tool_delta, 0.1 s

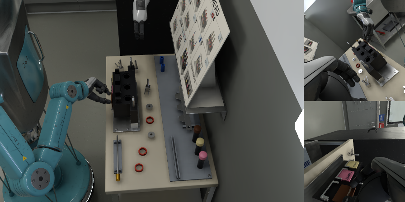R -148 942 801, 69 73 6, -9 0 100, 14, tips 15 27 125, 15 67 125, 7 45 63. L -38 858 1073, 0 100 0, -9 0 100, 36, tips 15 -21 124, 24 -72 126, 7 -72 125. Base. Camera 1075, 1 77 64, 100 -2 0

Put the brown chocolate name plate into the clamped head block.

R503500506500500500486t501511497i502489497m500500500 L500500500500500500499t500500500i500500500m500500500 B500500500
